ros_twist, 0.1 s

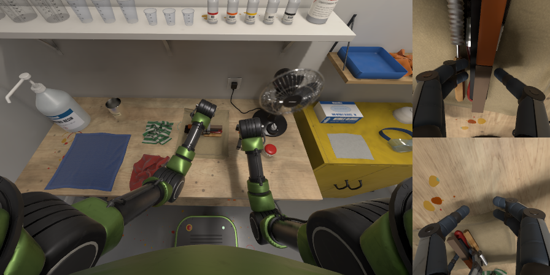R 506 -179 981, 0 0 -100, -96 27 0, 38, tips 0 -28 145, 12 27 147, -12 27 147. L 635 -1 932, -2 0 -100, 100 -1 -2, 42, tips 0 30 146, 12 -29 147, -12 -29 146. Base. Head 0 58. Camera 103 -1 1677, 53 0 -85, 0 -100 0

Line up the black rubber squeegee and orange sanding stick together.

right_twist: {linear: {x: 0.000, y: 0.000, z: 0.000}, angular: {x: 0.00, y: 0.00, z: 0.00}}
right_gripper: {position: 0.038}
right_thumb: {thumb_x: 0.000, thumb_y: 0.000, thumb_z: 0.000}
right_index: {index_x: 0.000, index_y: 0.000, index_z: 0.000}
right_middle: {middle_x: 0.000, middle_y: 0.000, middle_z: 0.000}
left_twist: {linear: {x: -0.003, y: 0.008, z: -0.005}, angular: {x: 0.00, y: 0.00, z: 0.00}}
left_gripper: {position: 0.042}
left_thumb: {thumb_x: 0.000, thumb_y: 0.000, thumb_z: 0.000}
left_index: {index_x: 0.000, index_y: 0.000, index_z: 0.000}
left_middle: {middle_x: 0.000, middle_y: 0.000, middle_z: 0.000}
cmd_vel: {linear: {x: 0.000, y: 0.000}, angular: {z: 0.00}}
head: {pan: 0.00, tilt: 0.00}
